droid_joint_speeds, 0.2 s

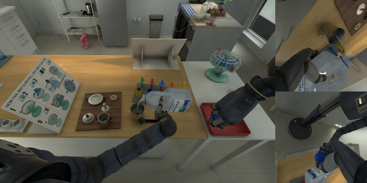R joints 75 46 -68 106 107 -90 -104, 463 -138 1212, 36 19 -91, -87 41 -26, 33, tips 14 23 124, 23 70 126, 5 71 125, -10 43 56, -22 42 51. L joints 13 0 -40 93 144 74 57, 578 88 1038, 96 28 0, 2 -4 100, 61, tips 8 -10 124, 22 -85 125, 4 -86 126, -12 -88 122, -28 -87 108. Torso joints 911. Base. Head 22 48. Camera 126 29 1621, 62 25 -74, 38 -93 0

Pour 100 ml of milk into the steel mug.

[0.00, 0.00, 0.00, 0.00, 0.00, 0.00, 0.00, 0.82, 0.000, 0.000, 0.000, 0.000, 0.000, 0.000, 0.000, 0.000, 0.000, 0.000, 0.000, 0.000, 0.000, 0.000, 0.000, -0.02, 0.03, 0.00, 0.04, 0.02, -0.07, 0.01, 0.52, 0.000, 0.000, 0.000, 0.000, 0.000, 0.000, 0.000, 0.000, 0.000, 0.000, 0.000, 0.000, 0.000, 0.000, 0.000, 0.000, 0.000, 0.000, 0.00, 0.00, 0.00]
